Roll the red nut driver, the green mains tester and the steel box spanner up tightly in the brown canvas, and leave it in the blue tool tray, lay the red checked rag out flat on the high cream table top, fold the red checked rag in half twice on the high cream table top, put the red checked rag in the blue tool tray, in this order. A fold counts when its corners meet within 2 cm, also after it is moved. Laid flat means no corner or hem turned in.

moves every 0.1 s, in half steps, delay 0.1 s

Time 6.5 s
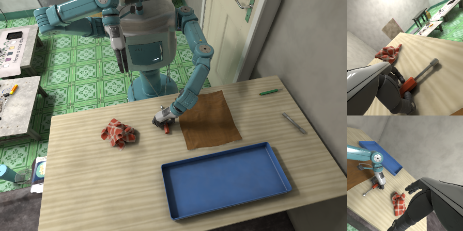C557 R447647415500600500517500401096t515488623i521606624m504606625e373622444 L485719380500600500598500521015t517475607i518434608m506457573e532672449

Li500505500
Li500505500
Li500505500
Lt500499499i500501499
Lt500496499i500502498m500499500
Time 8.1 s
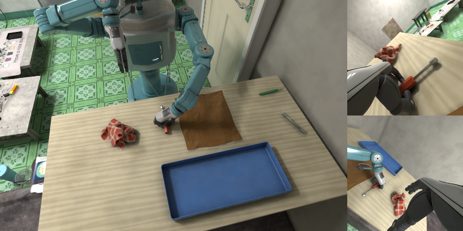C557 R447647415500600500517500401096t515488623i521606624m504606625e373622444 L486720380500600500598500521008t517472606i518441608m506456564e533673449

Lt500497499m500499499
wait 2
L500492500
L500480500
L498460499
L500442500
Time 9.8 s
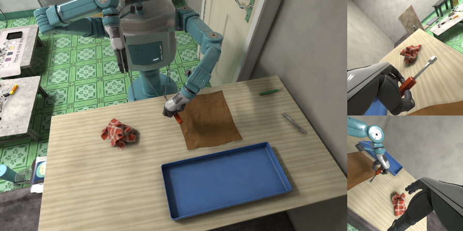C557 R447647415500600500517500401096t515488623i521606624m504606625e373622444 L499693377500600500586500551008t518471607i518442608m506455563e541658452

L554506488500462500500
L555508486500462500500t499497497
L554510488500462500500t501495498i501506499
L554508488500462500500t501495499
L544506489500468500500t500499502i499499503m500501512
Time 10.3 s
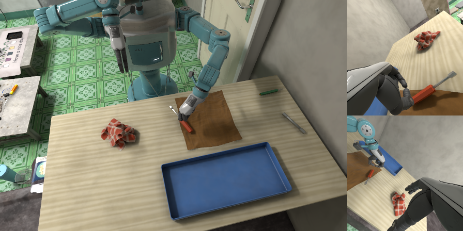C557 R447647415500600500517500401096t515488623i521606624m504606625e373622444 L514695373500600500561500579000t518466604i520451605m506455563e552658458

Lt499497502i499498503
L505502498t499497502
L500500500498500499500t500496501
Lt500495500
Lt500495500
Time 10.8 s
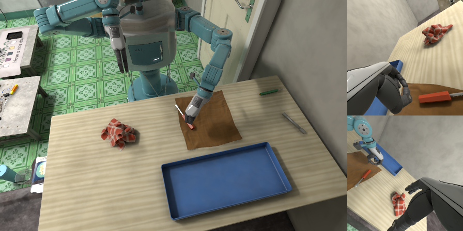C557 R447647415500600500517500401096t515488623i521606624m504606625e373622444 L517695372500600500555500584000t517462607i519449608m506457574e554658458

Lt500495499
Lt500498502i499498503m500500501
Lt501509510i497485513m499499514
Lt499530518i498466518m498482538
Lt496545514i502456512m496451547
Lt499541505i504464502m498442533
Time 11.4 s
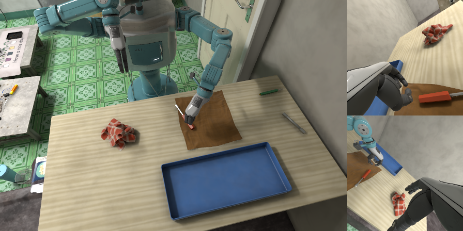C557 R447647415500600500517500401096t515488623i521606624m504606625e373622444 L517695372500600500555500584012t517470618i516431623m505455592e554658458

Lt500522499i504481497m500455512
Lt500511498i502492498m501480501
Lm501493499
Lt500503499
hold
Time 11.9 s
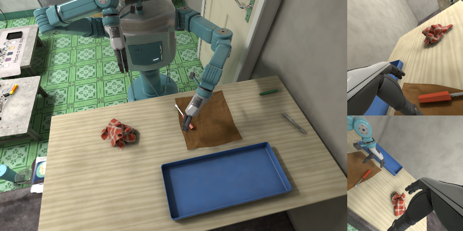C557 R447647415500600500517500401096t515488623i521606624m504606625e373622444 L517695372500600500555500584096t515511623i521395624m504395626e554658458

Lm500499500
L499502502500502500500t500492501i500507501m500504500
L495508513500512500500t500487501i500512501m500510500
L490514524500524500500t500484501i501514501m500513500
L487518529500532500500t500486500i501512500m500513500
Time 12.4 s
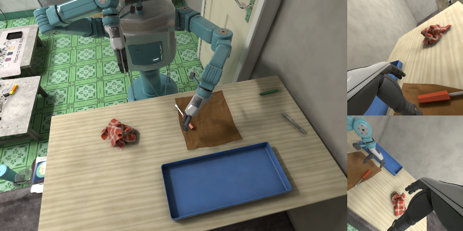C557 R447647415500600500517500401096t515488623i521606624m504606625e373622444 L517696373500600500558500582089t515504624i521402625m504399625e554659459

L486520531500534500500t500486500i500512500m500512500
L485522533500534500500t500487500i500511500m500512500
L485520533502534501500t500493500i500511500m500512500
L486520531502534501500t500496500i500505500m500510500
L489516526499530502500t500497500i500504500m500505500
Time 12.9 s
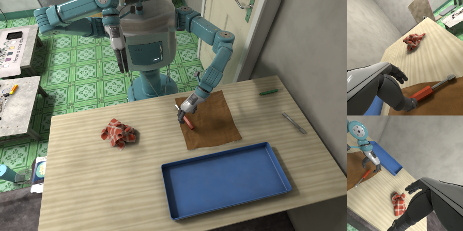C557 R447647415500600500517500401096t515488623i521606624m504606625e373622444 L513701382500600499579500561050t515484624i521421626m504419625e557664460

L493510514t500499500m500499500
L497504505502506501500t500495500i500505500m500501500
L499500502t499500500i500501500m500501500
Lt500495500i500504500m500503500
Lt500501500i500498500m500501500
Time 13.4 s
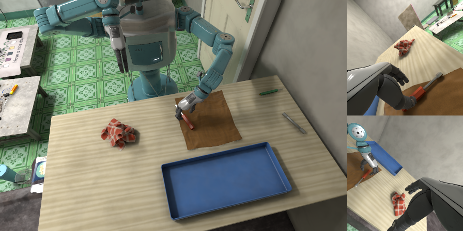C557 R447647415500600500517500401096t515488623i521606624m504606625e373622444 L511703385499600500587501549041t515481624i521426625m504424625e558666460

L500512500
L500530500
L500542500e504512502
L501540498
L500534500
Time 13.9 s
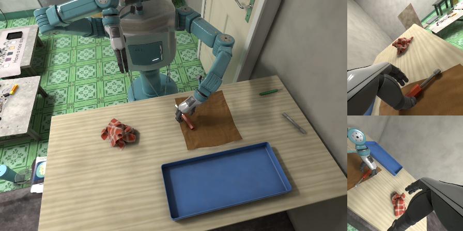C557 R447647415500600500517500401096t515488623i521606624m504606625e373622444 L511709385499600500587501550042t515482624i521424626m504425625e558668461

L500530500
L500520500
hold
hold
Li500501500
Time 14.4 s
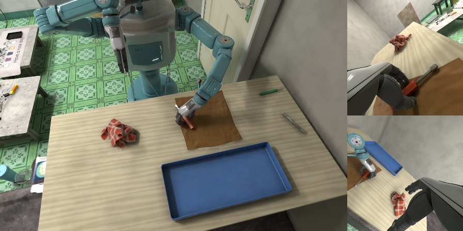C557 R447647415500600500517500401096t515488623i521606624m504606625e373622444 L511715385499600500587501550042t515482624i521424626m504425625e558671461

L500500500t500495500i500505500m500504500
hold
Li500506500m500504500
Lt500496500i500506500m500504500
Lt500496500i500506500m500504500
Li500506500m500504500
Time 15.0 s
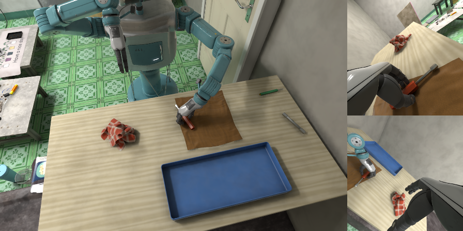C557 R447647415500600500517500401096t515488623i521606624m504606625e373622444 L511715385499600500587501550029t515476624i521433626m504430625e558671461

Lt500496500i500506500m500504500
Lt500496500i500506500m500504500
Lt500501500m500504500
Lt500501500i500501499m500504500
Lm500504500
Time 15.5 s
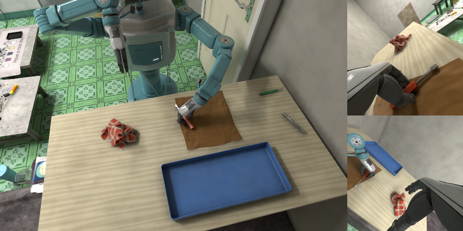C557 R447647415500600500517500401096t515488623i521606624m504606625e373622444 L511715385499600500587501550022t515474625i521439626m504437625e558671461

Lm500504500
Lm500505500
Lt500493498i500503499m500501499
Lt501485496i499507498m500502498
Lt501479494i499511496m500504497
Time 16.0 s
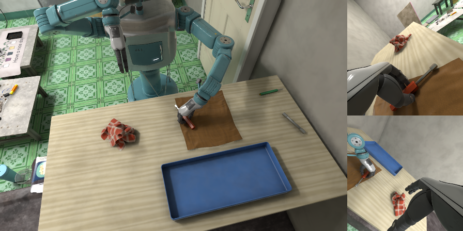C557 R447647415500600500517500401096t515488623i521606624m504606625e373622444 L511715385499600500587501550020t515474624i521439625m504440625e558671461

L500490500t501481495
L500476500i500512496m500506497
L500466500t502483495
L500464500
L500472500
